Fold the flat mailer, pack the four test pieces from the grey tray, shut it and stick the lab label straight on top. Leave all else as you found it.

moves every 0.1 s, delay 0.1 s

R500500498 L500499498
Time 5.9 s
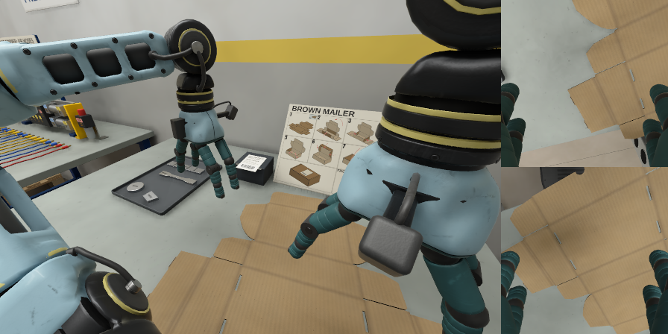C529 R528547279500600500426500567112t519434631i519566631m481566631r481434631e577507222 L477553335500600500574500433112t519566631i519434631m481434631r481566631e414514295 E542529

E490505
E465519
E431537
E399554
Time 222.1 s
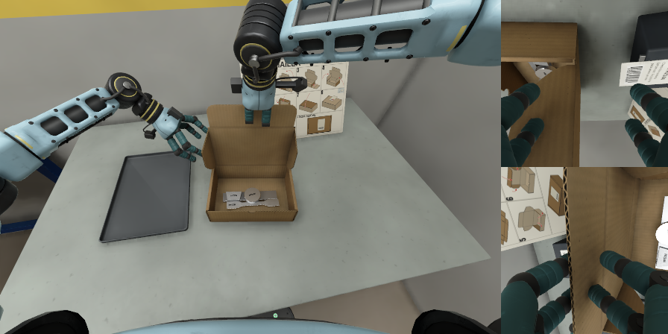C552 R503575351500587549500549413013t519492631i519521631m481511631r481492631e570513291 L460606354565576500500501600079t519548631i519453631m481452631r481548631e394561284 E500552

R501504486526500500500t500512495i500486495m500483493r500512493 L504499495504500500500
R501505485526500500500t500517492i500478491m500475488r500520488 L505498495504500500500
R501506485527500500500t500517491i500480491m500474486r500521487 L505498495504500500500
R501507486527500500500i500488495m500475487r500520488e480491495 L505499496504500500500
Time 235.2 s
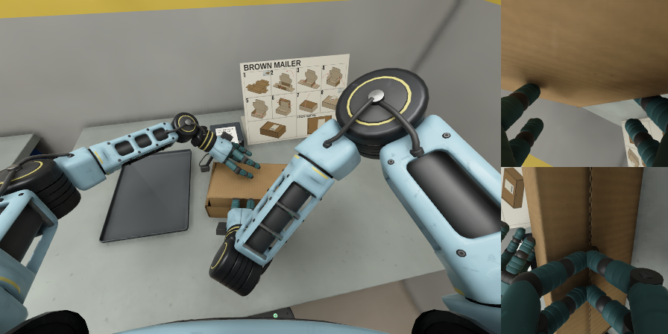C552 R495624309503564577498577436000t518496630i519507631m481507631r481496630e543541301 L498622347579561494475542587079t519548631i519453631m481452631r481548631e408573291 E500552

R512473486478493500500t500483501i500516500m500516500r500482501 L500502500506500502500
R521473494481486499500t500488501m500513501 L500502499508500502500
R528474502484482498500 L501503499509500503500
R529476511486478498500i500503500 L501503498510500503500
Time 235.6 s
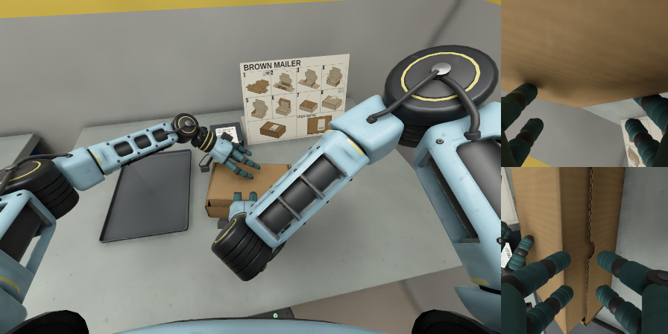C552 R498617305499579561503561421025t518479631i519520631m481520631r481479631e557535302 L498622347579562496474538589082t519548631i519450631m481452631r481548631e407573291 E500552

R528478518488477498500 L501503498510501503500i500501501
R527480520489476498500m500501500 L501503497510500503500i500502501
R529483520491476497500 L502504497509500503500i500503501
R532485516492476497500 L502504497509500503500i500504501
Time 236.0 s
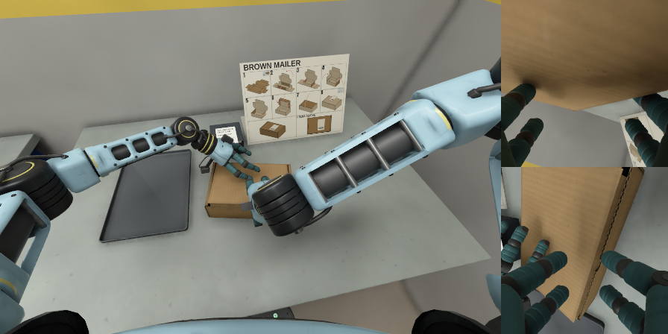C552 R506610309488588547524548416030t518477631i519523631m481523631r481477631e580528297 L498623347577564502474528592083t519548631i519449631m481452631r481548631e405572290 E500552

R534488512493476496500e550497469 L502503497509500502500
R534491508495475496500e544500469 Li500504500
R533494505495475495500 L501501497
R530497506496475495500 L500501493i500504500
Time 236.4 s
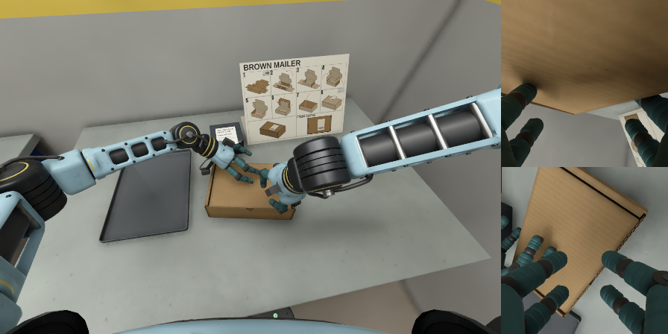C552 R515606314482591536545541420030t518477631i519523631m481523631r481477631e597527287 L498624347575566507473520594082t519548631i519450631m481452631r481548631e404571289 E500552

R527498510496475495500 L500501489i500505500
R525499514497475495500 L499501484500500500500
R523499516497474494500 L499502482
R522499517497474494500 L499502480i500499501
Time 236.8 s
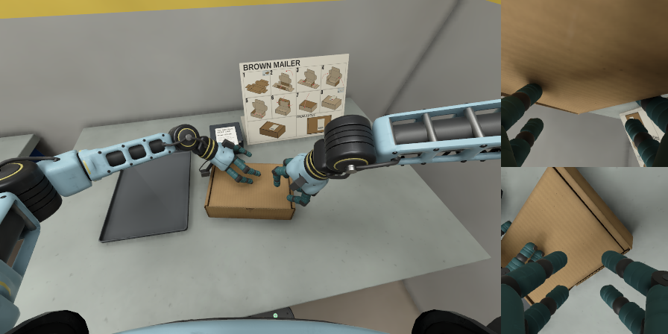C552 R525605317477594525569534436030t518477631i519523631m481523631r481477631e606529280 L498624345575565509473519594077t519548631i519455631m481452631r481548631e402571288 E500552

R522499517497474494500 L499502481499501500500
R522499518497475495500 L499502480t499499500i500498501
R522500518497475495500 L499502481i500497500
R522499518497475495500
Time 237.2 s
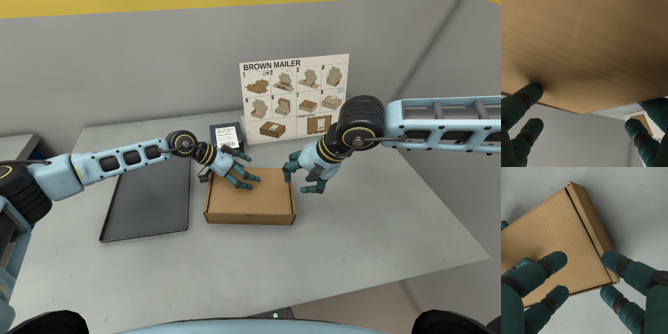C552 R532605322477596515586527457030t518477631i519523631m481523631r481477631e609532278 L498624339575565508473520594077t519549631i519455631m481452631r481548631e399570286 E500552

R522500517497475495500 L500501491t500499500i500496500
R522499517497475495500e494501507 L500501495500500500500
R520500516497476495500 Li500497500
R514499512498482496500
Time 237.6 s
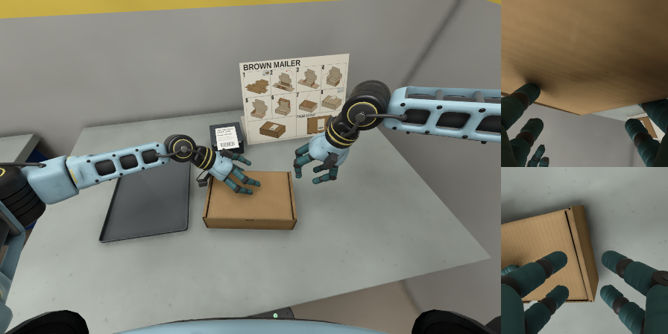C552 R539605328479598506596521481030t518477631i519523631m481523631r481477631e609534279 L497624336575565507473520594080t518549631i519452631m481452631r481548631e398570285 E500552

R508499506
Lt501498500
hold
hold
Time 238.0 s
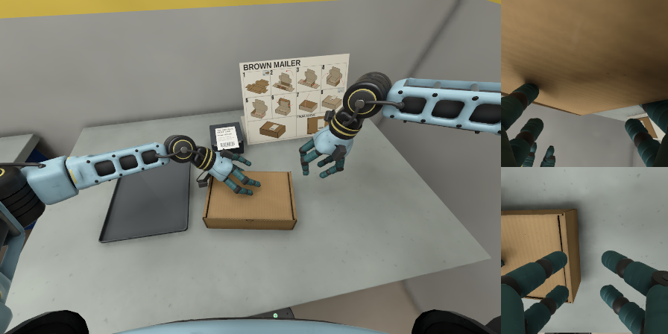C552 R543605331482598500598518496030t518477631i519523631m481523631r481477631e608534280 L498624336575565507473520594081t518549631i519451631m481452631r481548631e398570285 E500552

hold
hold
L500487503i500505500m500506500r500495500
L500476507501500501500i500511500m500512500r500489500
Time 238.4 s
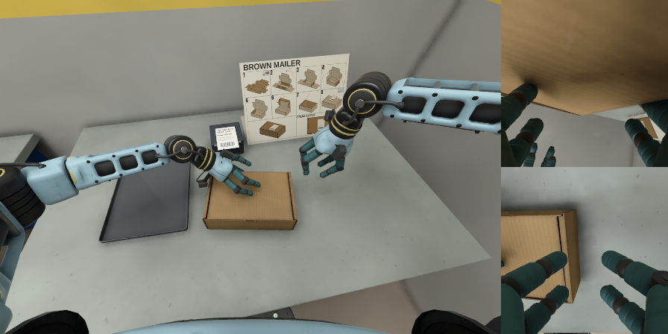C552 R543605331482598501598518496030t518477631i519523631m481523631r481477631e608534280 L497624336575565507473521594081t519548631i519450631m481452631r481548631e398570285 E500552

L501470511505499508500i500511500m500512500r500489500
L501472514509498516500i500511500m500512500r500489500
L501477515513497522500i500511500m500512500r500489500
R500500499 L499481517515497525500i500512500m500512500r500488500
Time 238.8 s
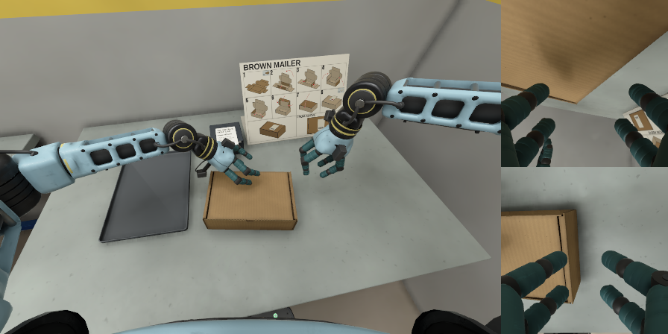C552 R543605331482598501598518496030t518477631i519523631m481523631r481477631e608534280 L498616339569572511471513595068t519547631i519462631m481465631r481536631e398565287 E500552

L496485517516496526500i500512500m500512500r500488500
L492489517516496526500i500511500m500505500r500494500
L489493517516496526500i500506500m500505500r500494500
L486496517516496527500t500496500i500504499m500504499r500495499
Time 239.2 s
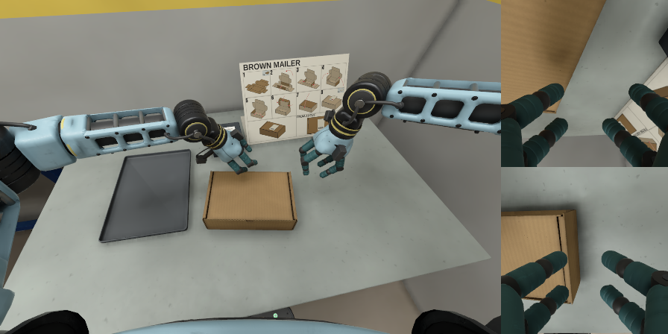C552 R543605331482598501598518496030t518477631i519523631m481523631r481477631e608534280 L496612345546585527467489594055t519547631i519475631m481476631r481525632e403554293 E500552

L484498517516496527500t500489500i500512496m500514496r500486496
L484498517516496527500i500502500m500501500r500498500e524480511
L483499517516497527500t500488500e527481511
L483499516516497527500t500488500
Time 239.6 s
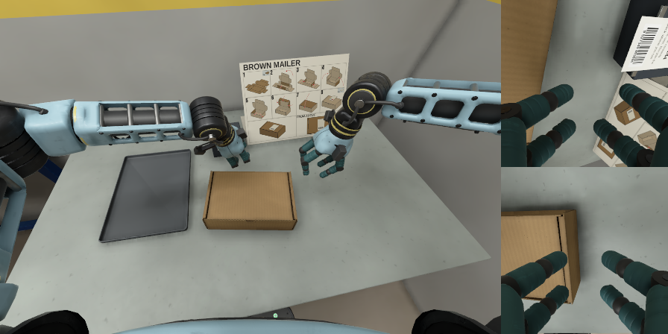C552 R543605331482598501598518496030t518477631i519523631m481523631r481477631e608534280 L490612351520588543470464588039t519537631i519482630m481483630r481517630e410548296 E500552

L483500516516497527500t500488500
L484500515515497525500t500497500i500502500m500501500r500499500
L488500511512497519500t500494498i500511496m500512496r500489496
Lt500495500i500499500m500499500r500501500
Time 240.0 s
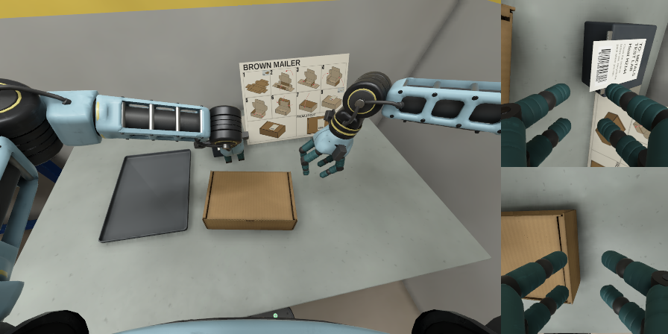C552 R543605331482598501598518496030t518477631i519523631m481523631r481477631e608534280 L484611357494582557481443580030t519527631i519480631m481480631r481520631e418543299 E500552

Lt500494499i500505498m500505498r500495498
Lt500498501i500494502m500493502r500506502
Li500495501
Lr500505501
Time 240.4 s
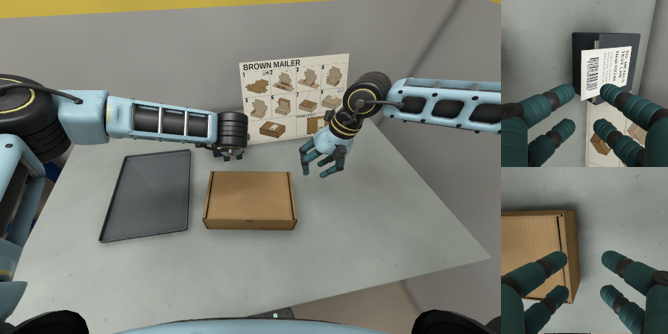C552 R543605331482598501598518496030t518477631i519523631m481523631r481477631e608534280 L483611358488579561484438577021t519521630i519484630m481483630r481517630e422543300 E500552

hold
Lm500499500
L499500498
L498500498
L497500498
hold
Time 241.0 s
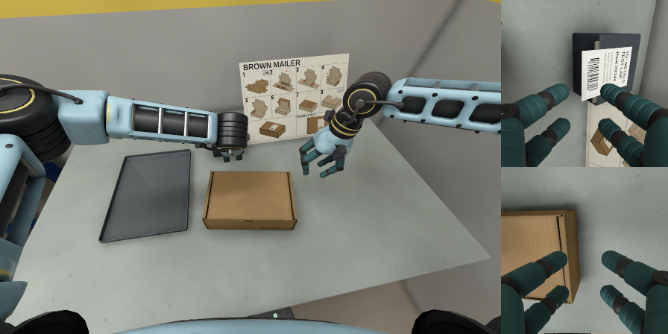C552 R543605331482598501598518496030t518477631i519523631m481523631r481477631e608534280 L483612358488579561484438577027t519522631i519479631m481478631r481521631e422543300 E500552

hold
hold
L498509502504500501500
L496519506508500502500
L495527509512500502500
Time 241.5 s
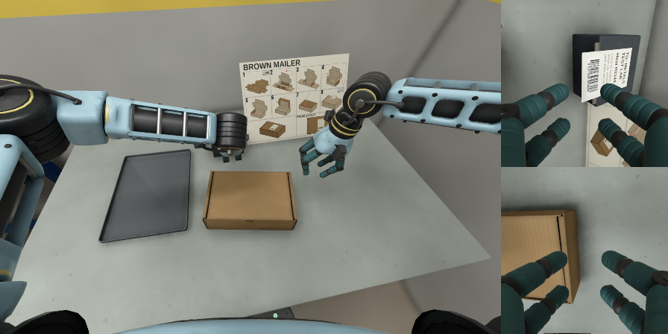C552 R543605331482598501598518496030t518477631i519523631m481523631r481477631e608534280 L483612358488578561484438577027t519522631i519478631m481478631r481521631e421543300 E500552

L495530511513500502500
L495530512513500502500
L496529512512501502500
L496522513510501502500e512515503
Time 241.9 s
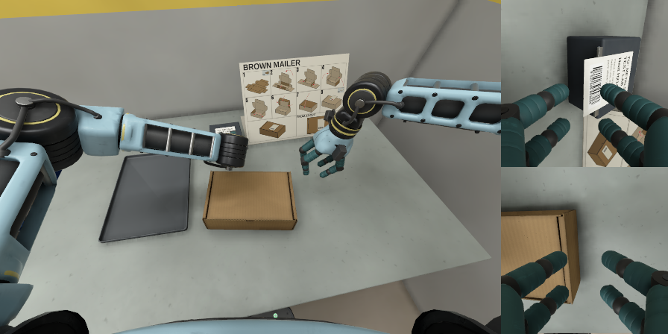C552 R543605331482598501598518496030t518477631i519523631m481523631r481477631e608534280 L481621362486570570486428568027t519522631i519478631m481478631r481521631e424549301 E500552

L496514514
L496507515505500501500
L495504515
L497501510502500500500
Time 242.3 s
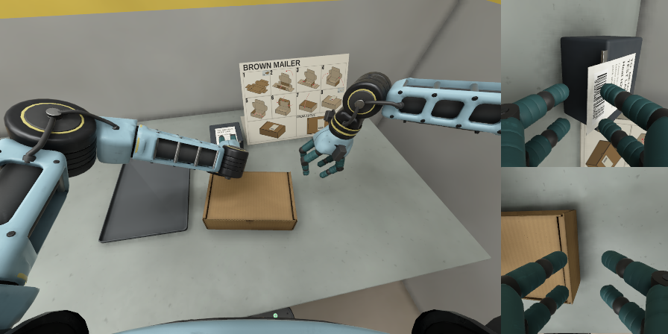C552 R543605331482598501598518496030t518477631i519523631m481523631r481477631e608534280 L480626366485564576487423562027t519521631i519478631m481478631r481521631e426553302 E500552

hold
L499499501
hold
hold
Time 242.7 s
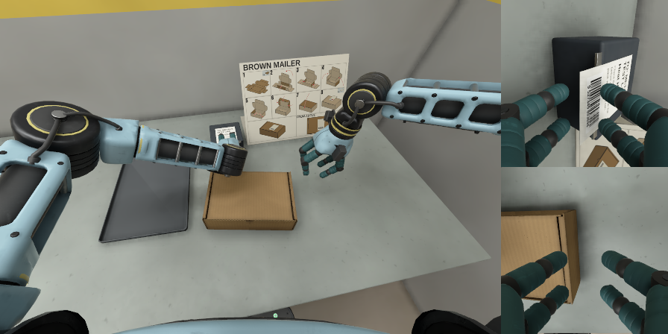C552 R543605331482598501598518496030t518477631i519523631m481523631r481477631e608534280 L480627370485562577487421561027t519521631i519478631m481478631r481521631e427553302 E500552

hold
hold
hold
L499499500
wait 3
Lt500495500i500505500m500505500r500495500
hold
Lt500495500m500505500
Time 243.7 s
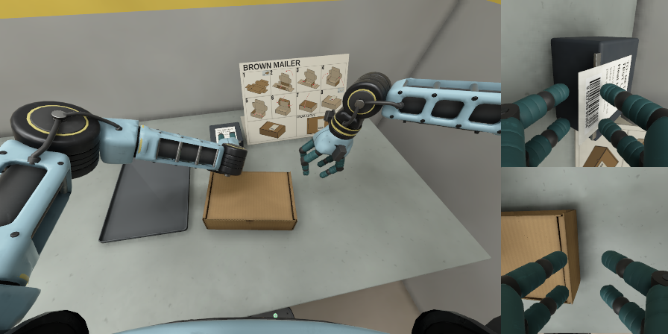C552 R543605331482598501598518496030t518477631i519523631m481523631r481477631e608534280 L479627370485562577487421561025t519521631i519479631m481479631r481521631e427553302 E500552

Lt500495500i500505500m500505500r500495500
Lt500495500i500504500m500505500r500495500
Lt500495500i500504500m500505500
Lt500495500i500505500m500505500r500495500
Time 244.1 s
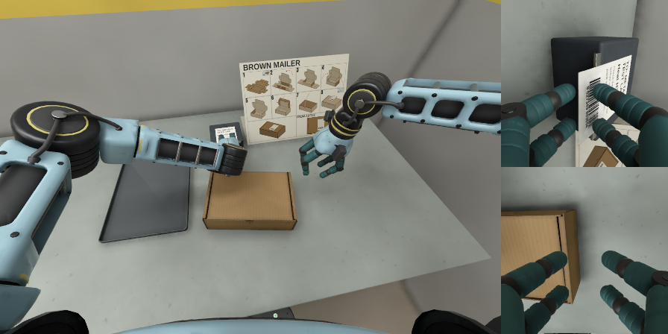C552 R543605331482598501598518496030t518477631i519523631m481523631r481477631e608534280 L479627370485562577487421561013t519514631i519485631m481485631r481515631e427553302 E500552

Lt500495500m500505500r500495500
Lt500495500i500504500m500505500r500495500
Lt499500500i500505500m500505500r500495500
Lm500506500r500499500
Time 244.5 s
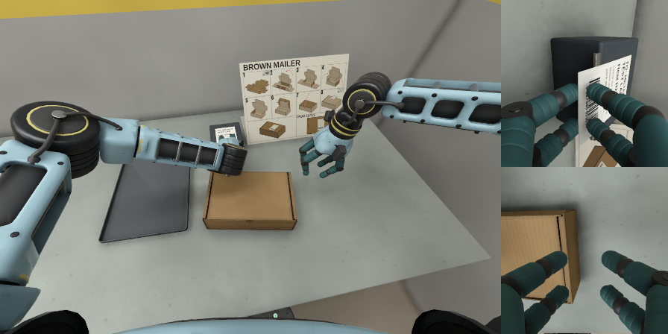C552 R543605331482598501598518496030t518477631i519523631m481523631r481477631e608534280 L479627370485562577488421561003t519509632i519489631m481490631r481510631e427553302 E500552

Lt500496499i500503499m500503499r500497499
Lt500493498i500503498m500505497r500495497
Lm500504497
Lt500495498
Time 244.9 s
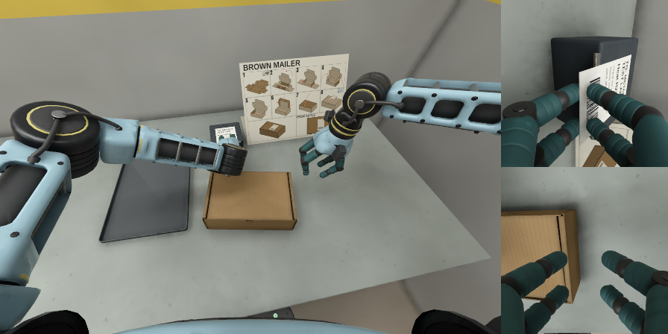C552 R543605331482598501598518496030t518477631i519523631m481523631r481477631e607534280 L480627370485562577488421560002t519509632i519491631m481492632r481510632e427553302 E500552

Li500504498
Lr500496499
hold
hold
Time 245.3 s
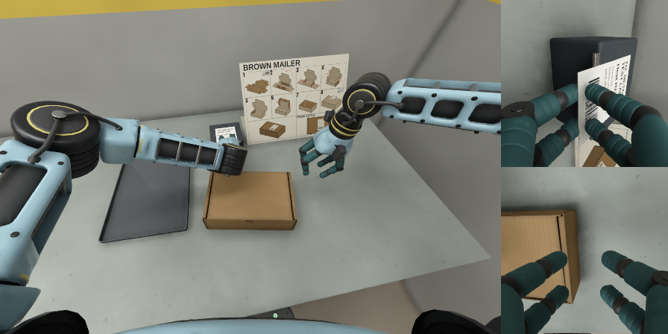C552 R543605331482598501598518496030t518477631i519523631m481523631r481477631e607534280 L479627370485562577488421560001t519508631i519491631m481491631r481508630e427553302 E500552

hold
hold
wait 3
L499498498
L499491499
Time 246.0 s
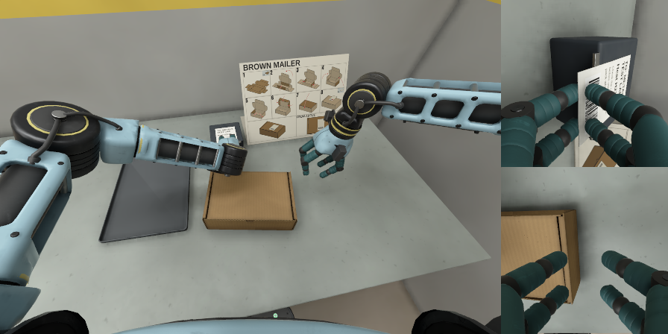C552 R543605331482598501598518496030t518477631i519523631m481523631r481477631e608534280 L479627370485562577488421560001t519508631i519491631m481491631r481508631e427553302 E500552

L499483501
L499476503
L498473504
L498471505499500500500
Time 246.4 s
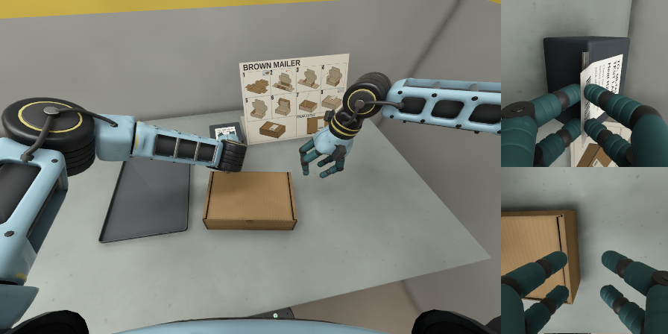C552 R543605331482598501598518496030t518477631i519523631m481523631r481477631e608534280 L479623370485562577488421561000t519506631i519492630m481493630r481507631e426551302 E500552

L498472505
L498471506497500499500
L498472505496500499500e497484498
L499471504496500499500i499503499m499502499e496483497
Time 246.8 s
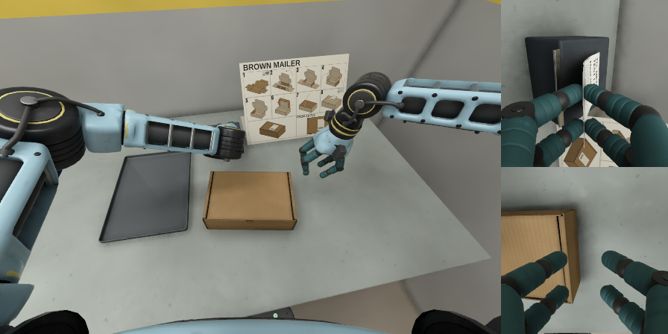C552 R543605331482598501598518496030t518477631i519523631m481523631r481477631e608534280 L479616372485563577488422561000t519506631i519492630m481493630r481507630e424547301 E500552

L499471502496500499500i499503499m499502499e497483497
L499471500496500499500
L499472499496500499500
L499480499
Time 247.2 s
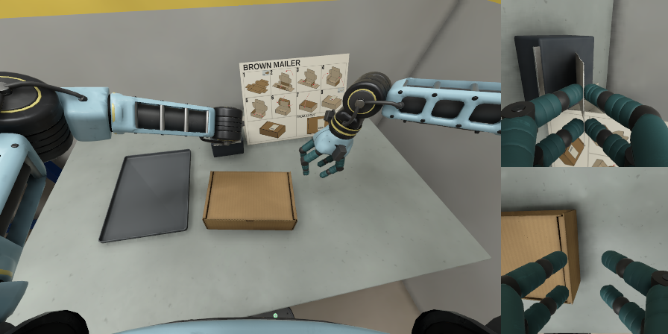C552 R543605331482598501598518496030t518477631i519523631m481523631r481477631e608534280 L479605374486567573487425565000t519506631i519492630m481493630r481507630e423541300 E500552

hold
hold
hold
hold
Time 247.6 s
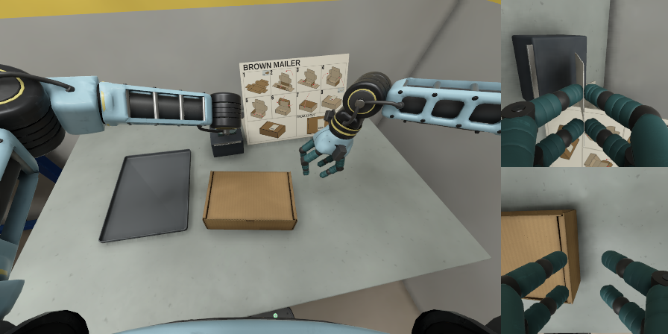C552 R543605331482598501598518496030t518477631i519523631m481523631r481477631e608534280 L479601374486568572486427567000t519506631i519492630m481493630r481507630e422539300 E500552

R485505510500498500500 L507497482500501500500
R473511519500496499500 L515496466500503500500
R472511519 L522494452500505500500
L524495448500506500500i499503499m499502500r499497498e503491499
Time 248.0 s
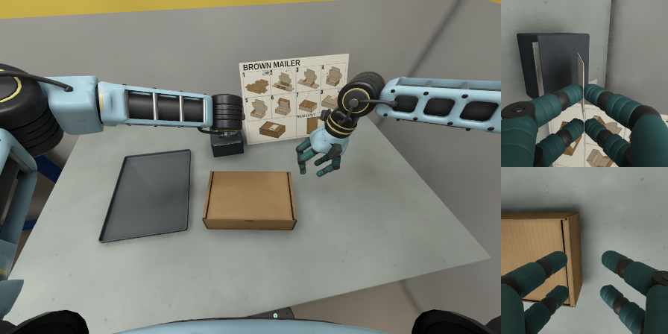C552 R541606332482598500598518497030t518477631i519523631m481523631r481477631e604534283 L480600372487568572487427567000t519506631i519492630m481493630r481507630e421538300 E500552

L525494446500506500500e506489499
L527494444500506500500
L527494444500506500500
L526495445500506500500
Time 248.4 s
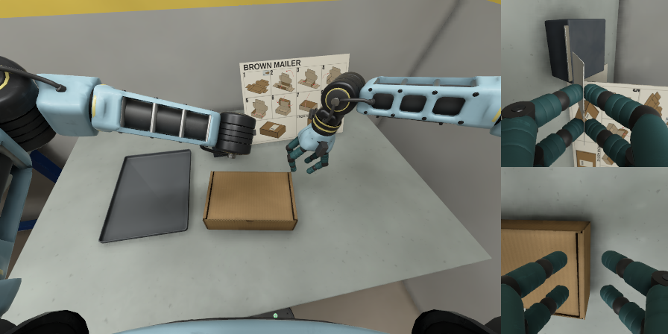C552 R535608336483599500599517499030t518477631i519523631m481523631r481477631e600534287 L488599356491568573491427568000t519506631i519492630m481493630r481507630e423535299 E500552

L525495446499506500500
L525494446499506500500
L526495445500506500500e525494503
L525498447500505500500
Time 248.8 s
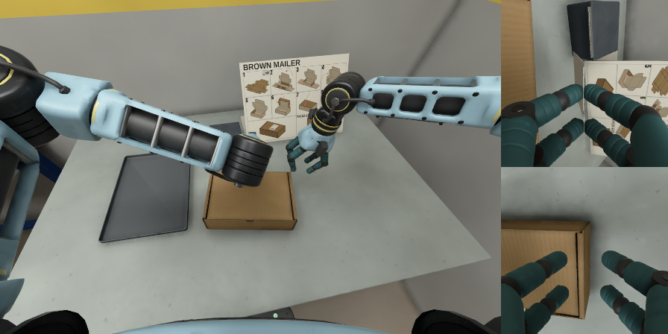C552 R535608337483599500599517499030t518477631i519523631m481523631r481477631e600534287 L496597339496568573495427568000t519506631i519492630m481493631r481507630e427534300 E500552

L520513457501504500500
R499500499 L514528470501503500500
L507534483501502500500i499503499m499502499r499497499
L502531491501501500500
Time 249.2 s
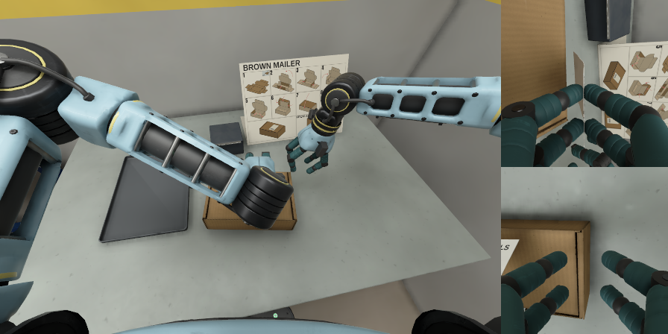C552 R535609337483599500599517499030t518477631i519523631m481523631r481477631e600534288 L504600323500567574499426567000t519506631i519492630m481493631r481507630e435534301 E500552

L500524491502501500500i499503499m499502499r499497499
R497499498 L500519488503500500500
R486501497500500498500 L499517485504500500500i499503499m499502499r499497499
R473503496500500496500 L499516485505500500500i499503499m499503499r499497499
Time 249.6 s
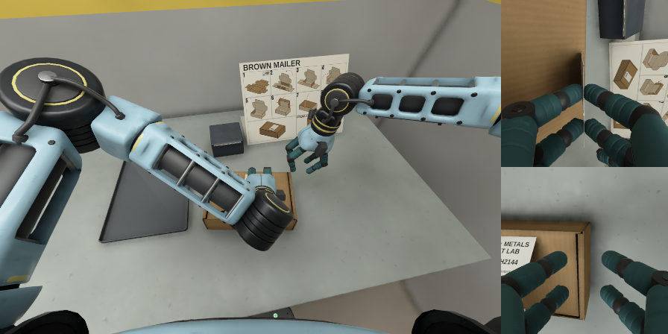C552 R535609337483599500599517499030t518477631i519523631m481523631r481477631e600534287 L505608320501566575500425566000t519506631i519492630m481493630r481507630e440539302 E500552

R463505496500500494500 L499516486505500500500i499503499m499503499r499497499
R457506495500500493500 L498517487506500500500i499503499m499503499r499497499e519509500
R456506495500500493500 L499518488506500500500i499503499m499502499r499497499e519510500
R456506494500500493500 L499519489505500500500i499503499m499502499r499497499
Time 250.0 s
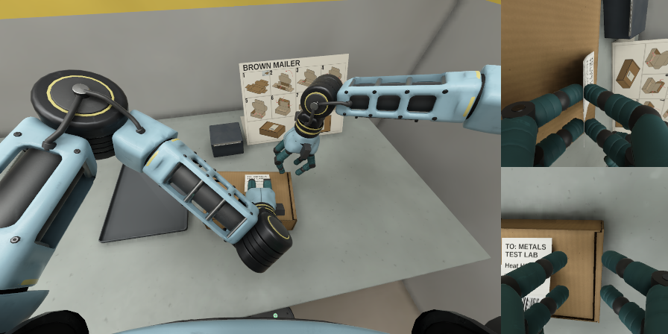C552 R526610336488599500599512499030t518477631i519523631m481523631r481477631e591533293 L505614316500562579500421562000t519506631i519492630m481493630r481507630e445543303 E500552

R456506494500500494500 L500520490i499503499m499502499r499497499
R457508494501500494500 L500518491500500500500i499503499m499503499r499497499
R462514492501500495500 L499513494i499503499m499503499r499497499
R470520490501500495500e465505509 L499507496i499503499m499503499r499497499
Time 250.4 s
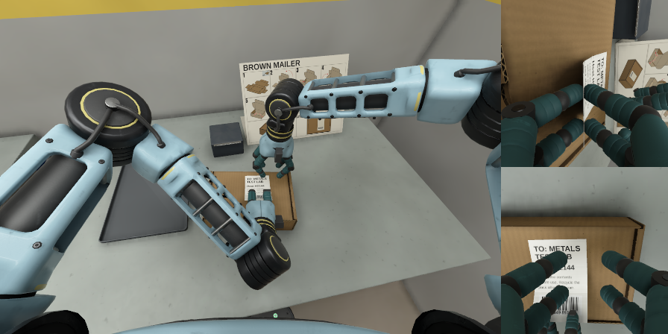C552 R514612335495600499600505499030t518477631i519523631m481523631r481477631e578533299 L505619314500558581500419558000t519506631i519492630m481493630r481507630e450547303 E500552

R481524489 Li499503499m499503499r499498499
R491526490 Li499503499m499503499r499498499
R496525493 Li499503499m499503499r499498499
R499522495 Li499503499m499503499r499497499
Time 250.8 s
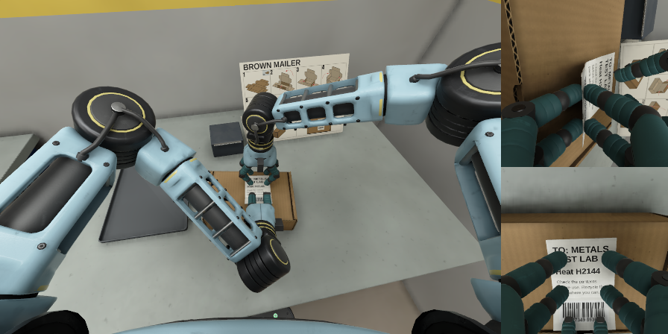C552 R505619332500600500600500499030t518477631i519523631m481523631r481477631e569534301 L505621312500559581500419559000t519506631i519492630m481493631r481507630e451548303 E500552

R500515497 Li499503499m499503499r499497499
Li499503499m499503499r499497499
Li499504498m499503498r499498499
Li499504498m499504498r499498499
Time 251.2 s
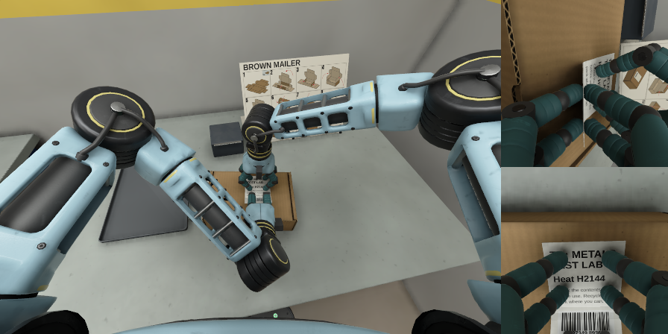C552 R505624331500600500600500499029t518478631i519523631m481523631r481477631e568537302 L505621313500559581500419559000t519506631i519492630m481492631r481506630e451548303 E500552

Rt500499500 Li499504498m499504498r499498499
Li499503499m499503499r499497499
Rt500498501i500500501 Lt500499499i499502499m499502499r499498499
Lt500499500i500501500m500501500r500499500
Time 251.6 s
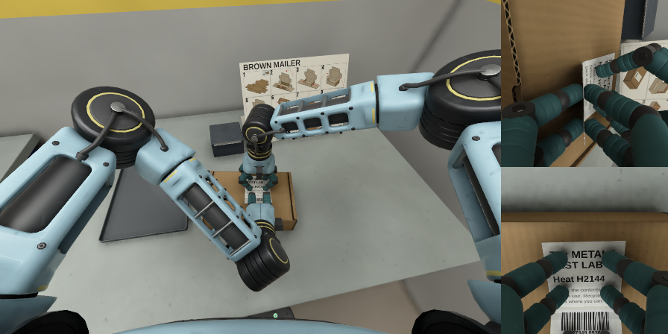C552 R505624331500600501600500499029t518478630i519523630m481523631r481477631e568537302 L505622313500559581500419559000t519506631i519492630m481493631r481507630e451548303 E500552

Lt500501500i500499500m500499500r500501500
Lt500503500i500497500m500497500r500504500
Lt500506500i500495500m500495500r500506500
Lt500508500i500492500m500493500r500507500
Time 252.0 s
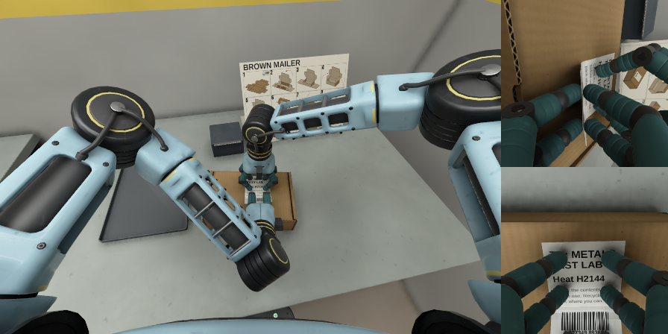C552 R505624331500600501600500499029t518478631i519523631m481523631r481477631e568536302 L505621313500559581500419559000t519506631i519491631m481492631r481507631e451548303 E500552

Li500492500m500495500
Rt500498501i500501501 Lt500504500i500493500
Rr500501500 Li500495500
Rm500500501r500501501
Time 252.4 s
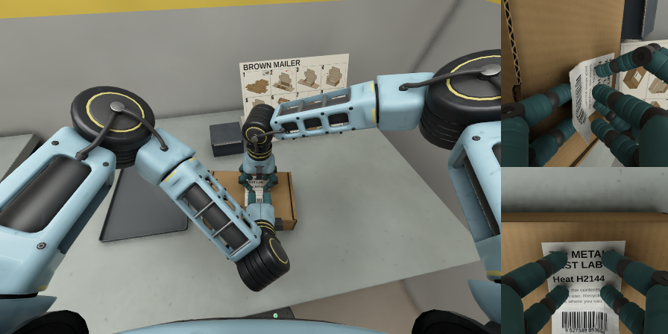C552 R505624331500600501600500499029t518478631i519523631m481523631r481477631e568536302 L505621313500559581500419559015t519514631i519483631m481485631r481514631e450548303 E500552

Rt501497501 L500500498i500497500
L500499494498500500500
Ri500501501 L499498489496500500500
Rt500497501 L499498485492500500500i500498500
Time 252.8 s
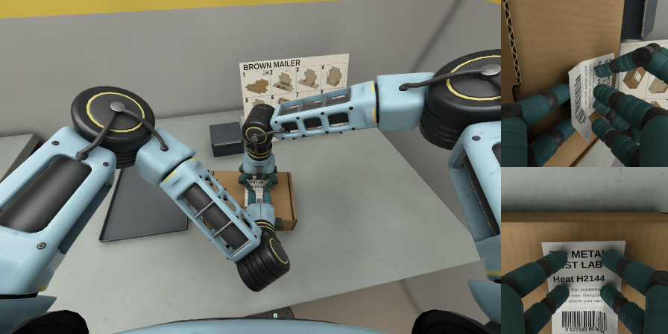C552 R505623331500600501600500499029t519477631i519523631m481523631r481477631e568536302 L505621313500559581500419559018t519515631i519481631m481485631r481515631e451548303 E500552

L499497481490500500500
L499497480488500500500
Rr500500499 L500497480487500500500i500500499
Ri500502501r500499499 L501495480487500500500i500504500
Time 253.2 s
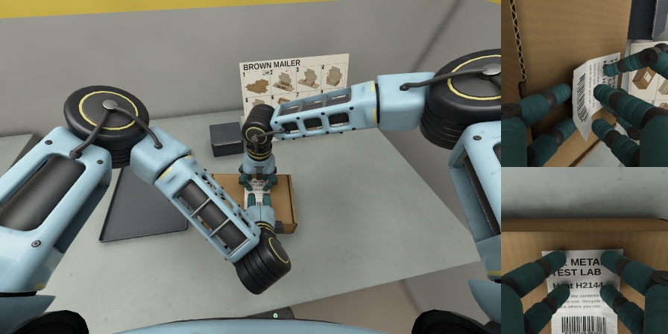C552 R505623331500600501600500499030t519476631i519522631m481523632r481478632e568536302 L505621309500566575500425566019t519515631i519480631m481484632r481515631e448548303 E500552

Ri500503501m500501499 L500494481487500500500
L499492481487500500500
R500505500t500499501 L497490482487501500500i500502500
R500497500 L485487491485504501500
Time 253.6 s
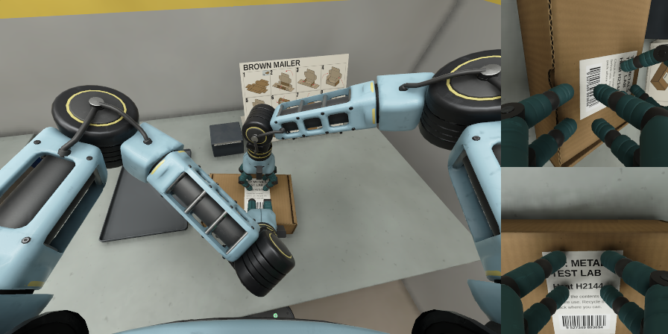C552 R505623331500600501600500499030t519476631i519522631m481523631r481477631e568537303 L505620302501576565500435576016t519515631i519483631m481485631r481515631e445548304 E500552

R500489499 L471482502483509501500e439481495
R500483492i500503501 L461478516481512502500
R499480483t500501499i500501500m500499500 L455474525481515502500
R499485471i500499499 L448472532483517503500
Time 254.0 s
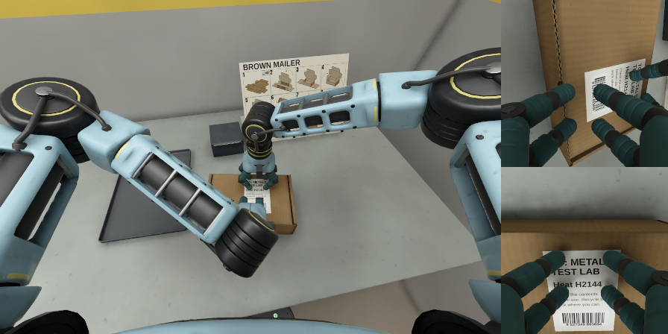C552 R505622330500600500600500499033t519475632i519524632m481524631r481477631e568535301 L498615300503586550507450586015t519515631i519484631m481485631r481515631e430544302 E500552

R500492465 L440471535486520503500
R501502466 L431472533489522503500
R501510471499500500500 L425473526491523503500
R500514480 L422475515492524503500
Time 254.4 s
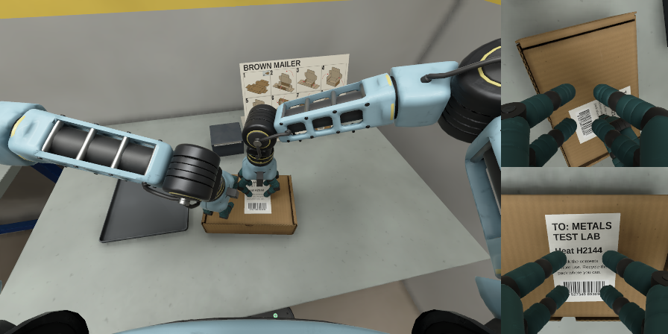C552 R505618321500600501600500499031t519477631i519523631m481523631r481477631e571532300 L481607311509594533526466590015t519515631i519484631m481485631r481515631e401539290 E500552

R500515488 L423477507493525504500
R500514494 L427479504493525504500
R501513497 L435481506493524504500
R501509499 L455487505495517503500
